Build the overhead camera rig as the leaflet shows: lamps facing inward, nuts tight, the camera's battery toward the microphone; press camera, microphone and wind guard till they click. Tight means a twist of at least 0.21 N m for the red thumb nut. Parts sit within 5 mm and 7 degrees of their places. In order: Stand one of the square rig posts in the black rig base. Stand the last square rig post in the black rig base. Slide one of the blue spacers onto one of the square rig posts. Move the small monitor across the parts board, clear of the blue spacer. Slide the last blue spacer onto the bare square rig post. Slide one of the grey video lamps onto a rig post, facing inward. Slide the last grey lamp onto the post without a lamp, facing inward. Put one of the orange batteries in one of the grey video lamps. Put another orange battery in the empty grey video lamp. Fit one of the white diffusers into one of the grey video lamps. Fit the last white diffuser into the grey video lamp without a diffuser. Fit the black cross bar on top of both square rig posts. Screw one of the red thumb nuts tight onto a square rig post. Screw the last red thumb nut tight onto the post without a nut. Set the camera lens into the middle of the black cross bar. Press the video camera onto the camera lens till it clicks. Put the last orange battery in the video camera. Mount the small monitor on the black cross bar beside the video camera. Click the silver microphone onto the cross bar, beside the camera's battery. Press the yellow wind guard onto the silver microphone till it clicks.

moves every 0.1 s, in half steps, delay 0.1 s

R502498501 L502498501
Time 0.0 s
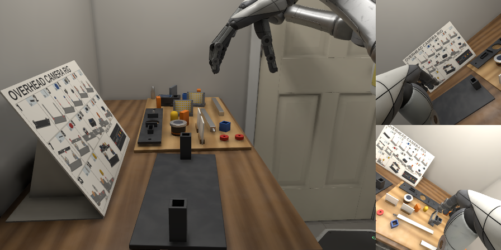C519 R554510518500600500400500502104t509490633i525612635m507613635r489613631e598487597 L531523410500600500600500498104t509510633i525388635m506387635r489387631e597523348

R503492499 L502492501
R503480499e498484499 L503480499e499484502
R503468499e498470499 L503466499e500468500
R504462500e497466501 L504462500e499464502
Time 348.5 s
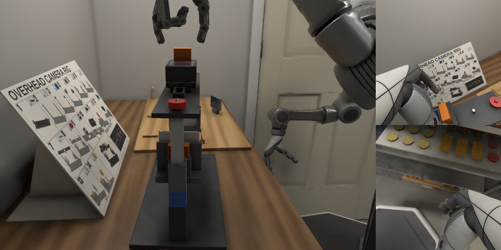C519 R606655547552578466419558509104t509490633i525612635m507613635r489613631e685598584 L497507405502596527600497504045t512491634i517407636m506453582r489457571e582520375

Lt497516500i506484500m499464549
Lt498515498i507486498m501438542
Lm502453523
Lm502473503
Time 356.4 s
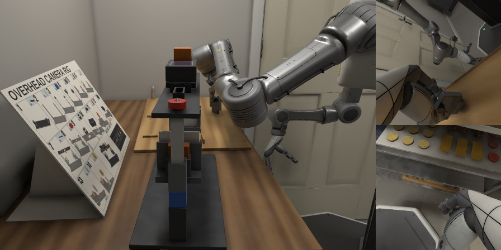C519 R606655548552578466419558509104t509490633i525612635m507613635r489613631e685598584 L529576545480586546408500460008t516464634i525438635m507440636r489456569e539550434

L502494501t501488497i499507498m499508497r500500497
L502482501t501488497r500500497
L501470498500498500500t501488497r500500497
L497458485500492500500t501487496i499506498r500499497
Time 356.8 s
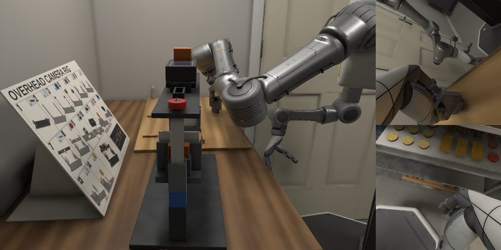C519 R606655547552578466419558509104t509490633i525612635m507613635r489613631e685598584 L529574545480586546408500460007t516464634i525439636m506441636r489456566e538548434

L491448467500486500500t501487496r500499497
L482442443500476500500t501487496r500499497
L474440427500468500500t501487496
L472444421500464500500t501487496r500499498e525464422
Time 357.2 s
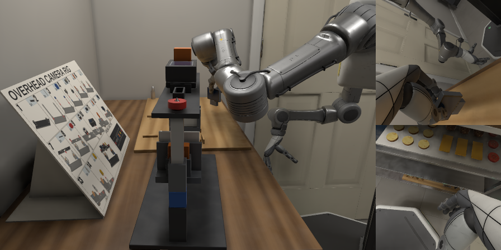C519 R606655548552578466419558509104t509490633i525612635m507613635r489613631e685598584 L525563536473586543415500447007t516464634i525439636m506441636r489455562e540541422

L470448420500462500500t501487496e530464425
L470448420500462500500t501487496r499498499
L469446422500464500500t501487496
L469446422500464500500t501487496
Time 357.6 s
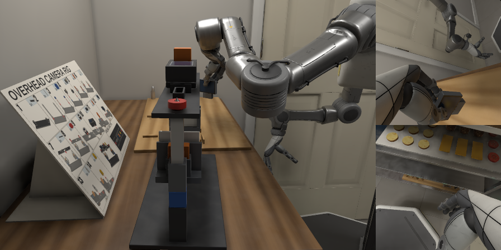C519 R606655547552578466419558509104t509490633i525612635m507613635r489613631e685598584 L518551518462586534433500425007t516464634i525439636m506441636r489453560e547531405

L469448422498464499500t501487496
L470448420498462499500t501487496
L471448423499462502500t501487496e544464449
L469448422499464502500t501487496
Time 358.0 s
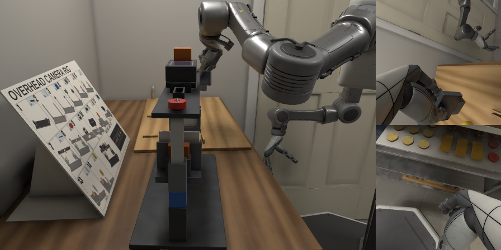C519 R606655547552578466419558509104t509490633i525612635m507613635r489613631e685598584 L510540499455587522457501410007t516464634i525439636m506441636r488453560e557521391

L469448422498464499500t500487496
L468448421498462499500t500487496
L468448421499462502500t500487496
L469448422499462502500t500487496
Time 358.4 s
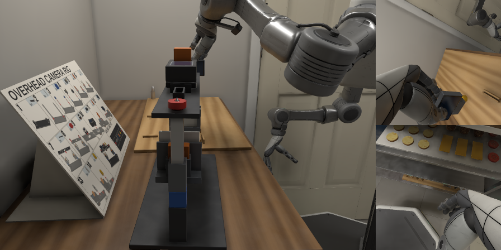C519 R606655547552578466419558509104t509490633i525612635m507613635r489613631e685598584 L503529481451587509483501401007t516464634i525439636m506441636r488453560e565517384

L470448420497462501500t500487496
L473448419497462501500t500487496
L478450420497462501500t500487496
L484452421497462501500t500487496
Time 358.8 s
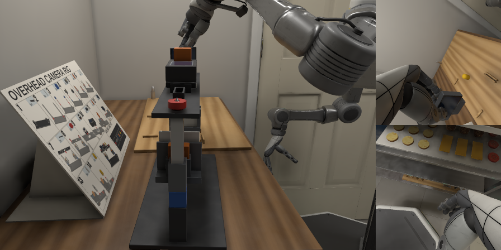C519 R606655547552578466419558509104t509490633i525612635m507613635r489613631e685598584 L496518463450587495511501401007t516464634i525439636m506441636r488453560e569515381

L489454419496462500500t500487496
L495456418496462500500t500487496
L499458418497462501500t500487496
L502458418498462499500t500487496
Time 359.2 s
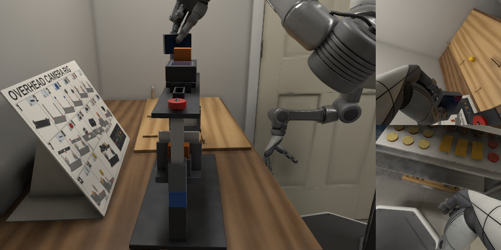C519 R606655547552578466419558509104t509490633i525612635m507613635r489613631e685598584 L494508445454586480539500408007t516464634i525439636m506441636r488453560e573514379

L503460416497462498500t500487496
L505458417497462498500t500487496
L505458417497460498500t500487496
L503460416497460498500t500487496
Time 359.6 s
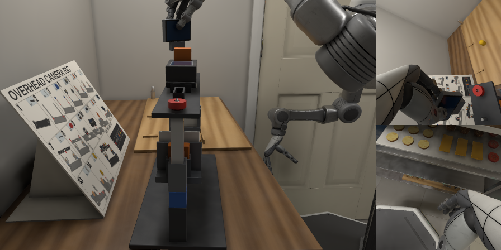C519 R606655547552578466419558509104t509490633i525612635m507613635r489613631e685598584 L495499426462587468563499422007t516464634i525439636m506441636r488453560e574512378

L503460416497462498500t500487496
L503460416497462498500t500487496
L503460416497462498500t500487496
L503458416497462498500t500487496
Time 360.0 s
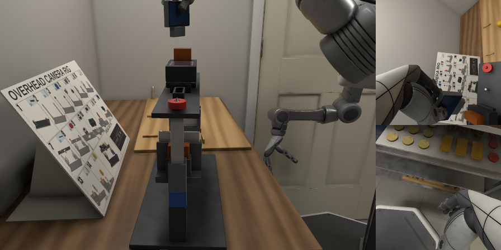C519 R606655547552578466419558509104t509490633i525612635m507613635r489613631e685598584 L495490407474587458582497443007t516464634i525439636m506441636r488453560e575507377

L503460416497462498500t500487496
L504464414495462497500t500487496e513460494
L504470414497462498500t500487496e516458493
L504498419497464498500t500487496
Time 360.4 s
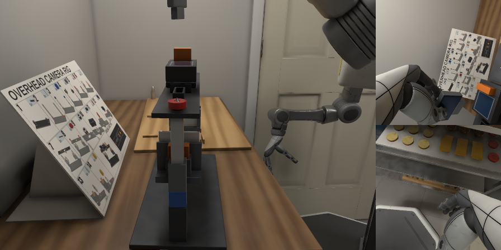C519 R606655547552578466419558509104t509490633i525612635m507613635r489613631e685599584 L496482388488587452595495468007t516464634i525439636m506441636r488453560e577499376

L503534428497466498500t500487496
L502572450497478498500t500487496
L502594473497490501500t500487496
L504594489t499487496
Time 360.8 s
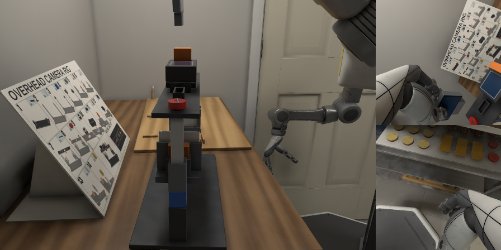C519 R606655547552578466419558509104t509490633i525612635m507613635r489613631e685598584 L496492375499587450599494488007t516464634i525439636m506441636r488453560e581508374

L505580499t499487496e528550491
L503562502t499487496e526530492
L504544500t499487496e516524496
L504524500t499487496
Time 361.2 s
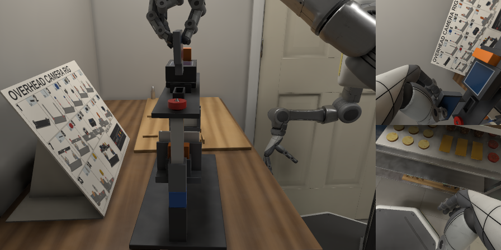C519 R606655547552578466419558509104t509490633i525612635m507613635r489613631e685598584 L496509375499586449599494488007t516464634i525439636m506441636r488453560e586516372

Lt499487496m500507497
Lt499487496
Lt499487496
Lt499487496
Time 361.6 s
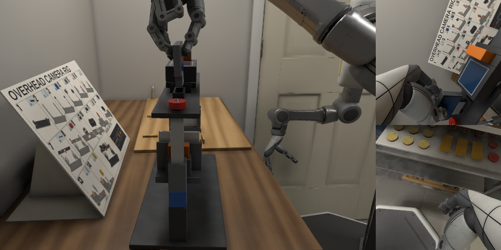C519 R606655547552578466419558509104t509490633i525612635m507613635r489613631e685598584 L497511374499586449599494488007t516464634i525439636m507441636r488453560e587517372

Lt499487496
L504500500501498503500t499487496
L504504500500498504500t499487496
L506506501499498506500t499487496
L506508501t499487496
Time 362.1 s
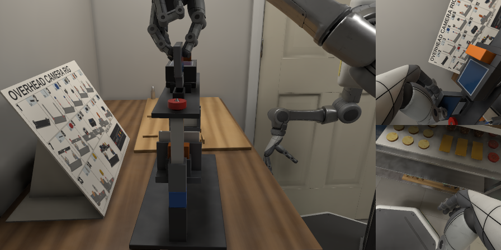C519 R606655547552578466419558509104t509490633i525612635m507613635r489613631e685598584 L497512374498586449599496489007t516464634i525439636m507441636r488453560e588519372

L503510502t499487496
L502508501t499487496
L503508499t499487496
L504508500t499487496
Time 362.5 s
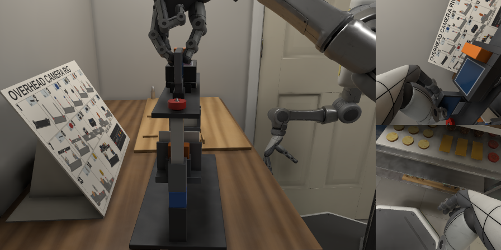C519 R606655547552578466419558509104t509490633i525612635m507613635r489613631e685598584 L497514374497586449599497490007t516464634i525439636m507441636r488453560e589520372

L503506502t499487496
L503506502t499487496
L503506502t499487496
L504508500t499487496
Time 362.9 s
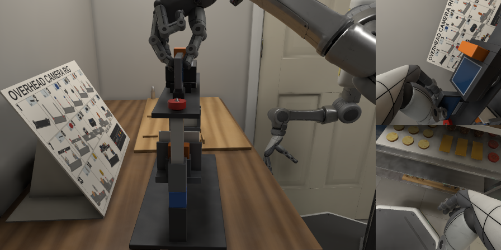C519 R606655547552578466419558509104t509490633i525612635m507613635r489613631e685598584 L497516375497586449599498490007t516464634i525439636m507441636r488453560e589522372

L503508499t499487496
Lt499487496
Lt499487496
L503498499t499487496i499505498
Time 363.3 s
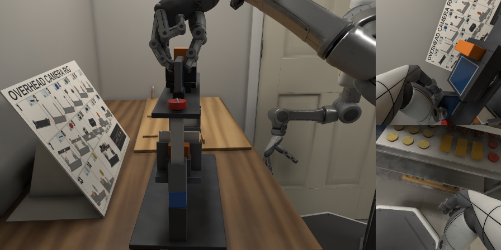C519 R606655548552578466419558509104t509490633i525612635m507613635r489613631e685598584 L497517375497586449599498490007t516464634i525439635m507441636r488453560e590522372

Lt499487496
Lt499487496
Lt499487496
Lt499487496
Lt499487496
Lt499494498i500503499m500504498
Lt500501500i500501500m500501500
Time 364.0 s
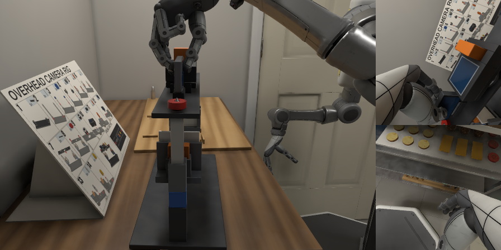C519 R606655547552578466419558509104t509490633i525612635m507613635r489613631e685598584 L497517375497586449599497490008t516464634i525439635m507441636r488453560e590522372

L503496502i500499500m500499500
hold
L503490502t500500499i500498500m500499500
L504480505t500501500m500499500
L504466509t499505500i500495500m500495500
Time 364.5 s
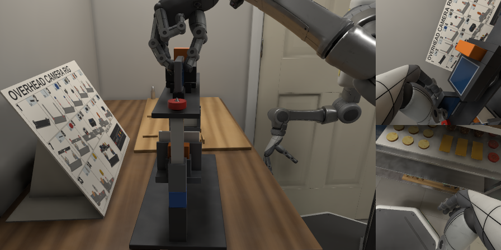C519 R606655547552578466419558509104t509490633i525612635m507613635r489613631e685598584 L497516375497586449599497490011t516466634i526437636m507439636r488453560e589521372

L504452514t499507500i500492500m500489499r500502505
L505448512t499509500i500489500m500487499r501503507
L502454508t499509500i500489500m500487499r501503507
L502470504t499507500i500491500m500491500r500501506
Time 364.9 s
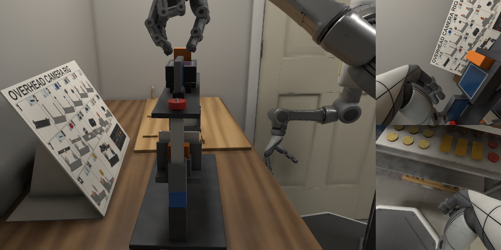C519 R606655548552578466419558509104t509490633i525612635m507613635r489613631e685598584 L497507377497586449599497490031t515474634i525427636m507427635r489456566e585516373

L503486502t499504500
Lt500501500r500500503
Lt500499500
hold
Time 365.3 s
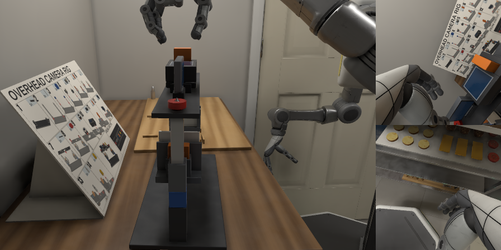C519 R606655547552578466419558509104t509490633i525612635m507613635r489613631e685598584 L497504377497586449599497490042t514478634i526420636m507420635r489456571e584515373

hold
Le485522510
Le474536517
Le466536522
Le474524517
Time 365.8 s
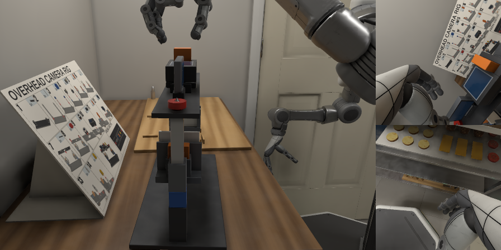C519 R606655547552578466419558509104t509490633i525612635m507613635r489613631e685598584 L497505377497586449599498490041t514478634i526420636m507420636r489456571e580521376

hold
hold
L504496500
hold
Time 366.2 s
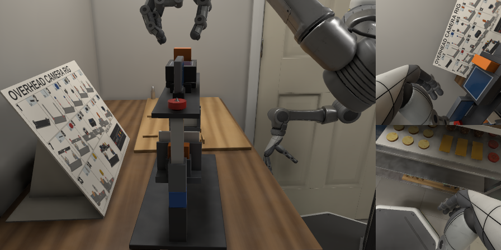C519 R606655547552578466419558509104t509490633i525612635m507613635r489613631e685598584 L497504377497586449599497490041t514478634i526420636m507420636r489456571e578522377

hold
L503474502t500502500i500499500m500498500e500476496
L503452506501500503500i500498500e503452490
L500450532509504505500e506446490
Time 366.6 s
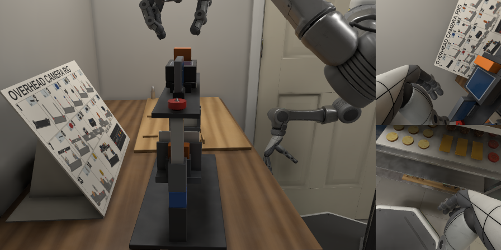C519 R606655547552578466419558509104t509490633i525612635m507613635r489613631e685598584 L497500378496586449599498490044t514479634i526419636m507419636r489456571e579517376

L494462561514510508500e508450491
L490484584519514511500e509472493
L488506595523518511500e500502500
L488518600526520511500e493518505
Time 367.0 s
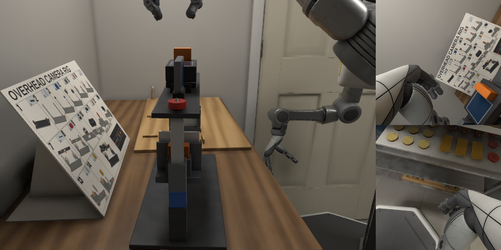C519 R606655548552578466419558509104t509490633i525612635m507613635r489613631e685598584 L494496395486591461598507480045t514480634i526418636m507418636r489456571e579510375

L487524601526520511500
L486524599527520509500
L488524600527520509500
L488524600527520509500e482540515
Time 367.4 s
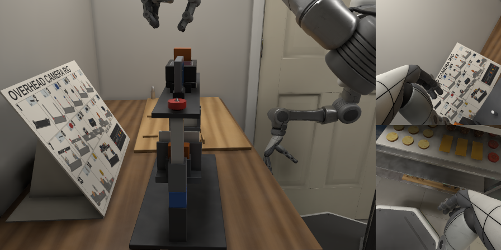C519 R606655547552578466419558509104t509490633i525612635m507613635r489613631e685599584 L490502417476595481593518469045t514480634i526418636m507418636r489456571e577515377

L487526601528522507500e476546521
L485524600528524507500
L483524599528524507500
L485526600527524505500
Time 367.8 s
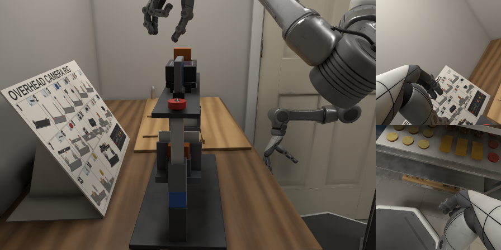C519 R606655547552578466419558509104t509490633i525612635m507613635r489613631e685598584 L485508440470595505586529459045t514480634i526418636m507418636r489456571e572523381

L486526599526522504500
L485526600524520503500
L484528602522516501500
L484530602517510498500
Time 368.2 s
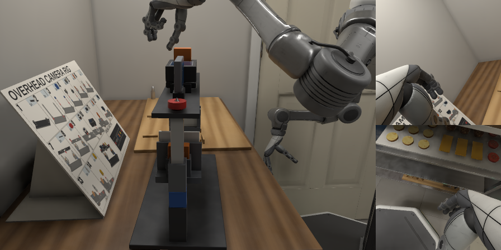C519 R606655547552578466419558509104t509490633i525612635m507613635r489613631e685598584 L481514463472593524580537452045t514480634i526418636m507418636r489456571e566528386

L484530602514506496500
L484532602510500494500
L486534603507496492500
L485534605505494491500e440522567
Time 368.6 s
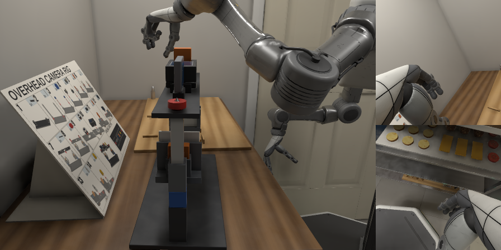C519 R606655547552578466419558509104t509490633i525612635m507613635r489613631e685598584 L477522484477592530582535454045t514480634i526418636m507418636r489456571e555528395

L485532605505492491500e437530579
L486532603503492490500
L486534603503490490500
L485534605502490492500
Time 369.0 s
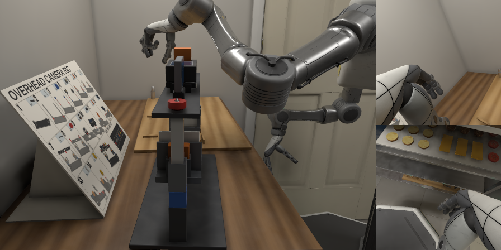C519 R606655547552578466419558509104t509490633i525612635m507613635r489613631e685599584 L473531509483594531588528462045t514480634i526418636m507418636r489456571e542534413

L485532605504490493500
L485532605505490491500
L485534605503490490500
L485534605503490490500
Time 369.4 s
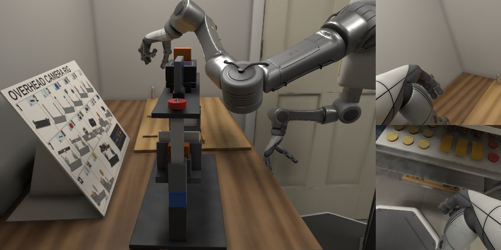C519 R606655547552578466419558509104t509490633i525612635m507613635r489613631e685599584 L469538529488594532592523468045t514480634i526418636m507418636r489456571e533540434

L486534603505490491500
L488534604504490493500
L486534603504490493500
L485532605505490491500
